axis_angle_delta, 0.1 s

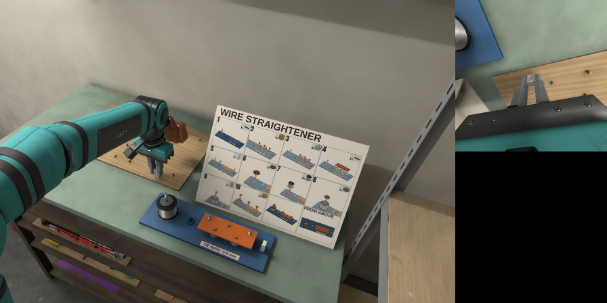R 659 -163 39, 0 0 -100, 40 92 0, 15. Camera -41 -347 763, 74 -4 -67, 1 -100 7

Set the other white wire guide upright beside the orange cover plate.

position: -1.1 -0.8 4.7; rotation: 0.00 0.01 -1.00 8.5; gripper: 0.8
